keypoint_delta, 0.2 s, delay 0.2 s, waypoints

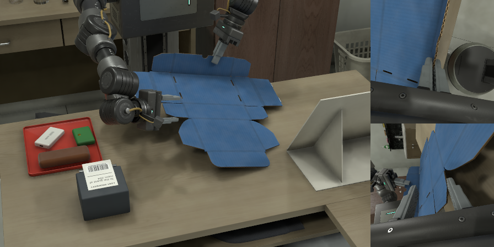R -36 923 1478, 72 34 61, -8 91 -41, 52. L 93 901 1743, -43 86 -26, -34 11 93, 2. Base. Camera 1045, 0 55 83, 100 0 0

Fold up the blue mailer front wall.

R493498493513487486495493514 L518487498489493500486496508 B500500499
